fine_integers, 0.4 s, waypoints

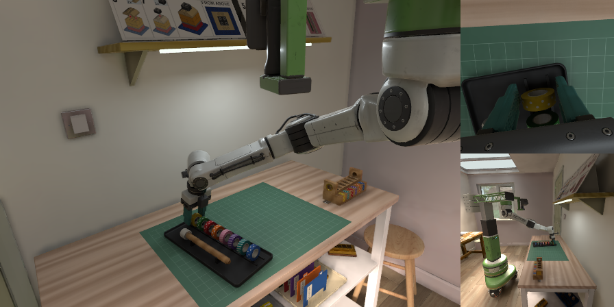R 871 349 34, 21 14 -97, 56 -83 0, 53. Base. Camera -29 368 582, 93 -17 -33, -20 -98 -5
87139,34910,3437,-29097,-8893,-3827,5250,0,0,0

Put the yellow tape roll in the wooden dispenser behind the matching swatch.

87160,34895,3704,-29094,-8877,-3921,4100,54,-64,2
